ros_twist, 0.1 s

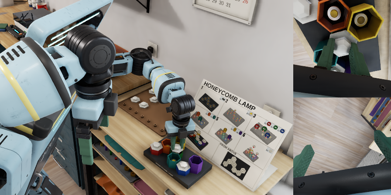R 350 -254 500, 0 0 -100, 0 100 0, 110. L 534 211 85, -1 0 -100, 93 38 -1, 27. Base. Camera 509 -712 927, -10 83 -55, 99 15 4

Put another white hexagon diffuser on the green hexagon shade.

right_twist: {linear: {x: 0.000, y: 0.000, z: 0.000}, angular: {x: 0.00, y: 0.00, z: 0.00}}
right_gripper: {position: 0.110}
left_twist: {linear: {x: -0.002, y: -0.001, z: -0.029}, angular: {x: 0.00, y: 0.00, z: 0.00}}
left_gripper: {position: 0.021}
cmd_vel: {linear: {x: 0.000, y: 0.000}, angular: {z: 0.00}}
